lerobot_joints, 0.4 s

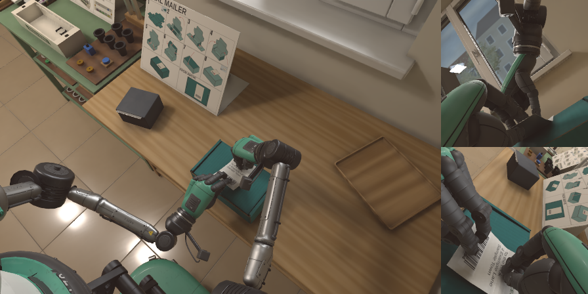R joints 52 6 -35 56 64 -76 -64, 563 6 85, 1 6 -100, 9 99 6, 0, tips 15 43 124, 24 49 125, 6 50 125, -10 41 61, -22 41 55. L joints 33 25 -84 95 -68 -79 106, 487 10 98, 88 2 -48, -48 -1 -88, 0, tips 15 -41 124, 24 -52 125, 6 -53 125, -10 -43 56, -22 -41 51. Torso joints 304. Base. Camera 267 -259 870, 33 39 -86, 65 -75 -9
{"right_j1.pos": 51.8, "right_j2.pos": 5.7, "right_j3.pos": -34.7, "right_j4.pos": 55.5, "right_j5.pos": 64.2, "right_j6.pos": -75.7, "right_j7.pos": -63.5, "right_grip.pos": 0, "right_thumb_x.pos": 15.2, "right_thumb_y.pos": 42.9, "right_thumb_z.pos": 124.1, "right_index_x.pos": 24.2, "right_index_y.pos": 49.5, "right_index_z.pos": 125.4, "right_middle_x.pos": 5.7, "right_middle_y.pos": 50.1, "right_middle_z.pos": 125.1, "right_ring_x.pos": -10.3, "right_ring_y.pos": 40.7, "right_ring_z.pos": 60.9, "right_little_x.pos": -21.5, "right_little_y.pos": 40.6, "right_little_z.pos": 55.1, "left_j1.pos": 33.5, "left_j2.pos": 24.9, "left_j3.pos": -84.3, "left_j4.pos": 94.9, "left_j5.pos": -68.4, "left_j6.pos": -78.6, "left_j7.pos": 106.4, "left_grip.pos": 0, "left_thumb_x.pos": 15.0, "left_thumb_y.pos": -40.7, "left_thumb_z.pos": 123.7, "left_index_x.pos": 24.0, "left_index_y.pos": -52.5, "left_index_z.pos": 125.1, "left_middle_x.pos": 6.0, "left_middle_y.pos": -53.0, "left_middle_z.pos": 125.1, "left_ring_x.pos": -10.0, "left_ring_y.pos": -43.0, "left_ring_z.pos": 55.6, "left_little_x.pos": -21.8, "left_little_y.pos": -41.5, "left_little_z.pos": 51.2, "t1.pos": 304.0, "forward.pos": 0.0, "left.pos": 0.0, "turn_left.pos": 0.0}

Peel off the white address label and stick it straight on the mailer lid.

{"right_j1.pos": 51.7, "right_j2.pos": 5.5, "right_j3.pos": -34.8, "right_j4.pos": 54.5, "right_j5.pos": 64.2, "right_j6.pos": -75.3, "right_j7.pos": -64.1, "right_grip.pos": 0, "right_thumb_x.pos": 15.3, "right_thumb_y.pos": 48.4, "right_thumb_z.pos": 122.5, "right_index_x.pos": 23.1, "right_index_y.pos": 45.4, "right_index_z.pos": 124.1, "right_middle_x.pos": 5.6, "right_middle_y.pos": 47.5, "right_middle_z.pos": 124.0, "right_ring_x.pos": -10.5, "right_ring_y.pos": 40.8, "right_ring_z.pos": 61.1, "right_little_x.pos": -20.9, "right_little_y.pos": 40.1, "right_little_z.pos": 54.1, "left_j1.pos": 33.6, "left_j2.pos": 25.2, "left_j3.pos": -84.0, "left_j4.pos": 95.7, "left_j5.pos": -68.0, "left_j6.pos": -78.5, "left_j7.pos": 105.8, "left_grip.pos": 5, "left_thumb_x.pos": 15.1, "left_thumb_y.pos": -35.2, "left_thumb_z.pos": 123.9, "left_index_x.pos": 23.9, "left_index_y.pos": -58.2, "left_index_z.pos": 125.1, "left_middle_x.pos": 5.9, "left_middle_y.pos": -58.7, "left_middle_z.pos": 125.1, "left_ring_x.pos": -10.2, "left_ring_y.pos": -42.8, "left_ring_z.pos": 55.5, "left_little_x.pos": -21.4, "left_little_y.pos": -41.5, "left_little_z.pos": 51.3, "t1.pos": 303.7, "forward.pos": 0.1, "left.pos": 0.0, "turn_left.pos": 0.0}
